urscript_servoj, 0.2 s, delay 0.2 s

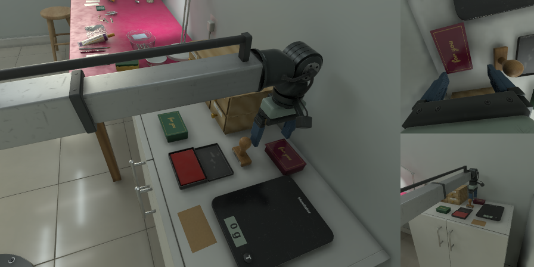R joints -42 94 289 289 0 -93 -93, 850 721 51, 0 0 -100, -71 -71 0, 90. Camera 835 230 495, -26 66 -71, 91 41 6
servoj([-0.7329, 1.6346, 0.289, 0.289, 0.0024, -1.6316, -1.6216])
rq_move(11)

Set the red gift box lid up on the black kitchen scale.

servoj([-0.7150, 1.6342, 0.293, 0.293, 0.0026, -1.6313, -1.6482])
